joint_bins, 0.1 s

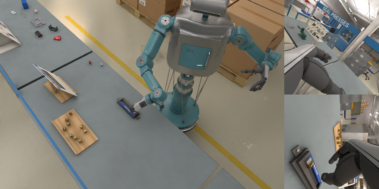R joints 59 19 -55 68 -2 -111 44, 555 -326 88, -38 -55 -74, 83 -57 0, 17, tips 15 24 124, 15 69 126, 6 44 74. L joints 1 52 36 139 78 -61 88, 417 281 384, 39 -89 -25, -90 -42 8, 96, tips 15 12 123, 21 -106 124, 4 -106 125. Torso joints 357. Base. Camera 1325 -122 1251, -60 -12 -79, -24 97 3

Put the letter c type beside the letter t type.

128 128 128 127 128 129 128 45 128 128 128 128 128 128 128 128 128 129 129 127 128 127 128 129 255 128 128 128 128 128 128 128 128 128 128 131 122 128
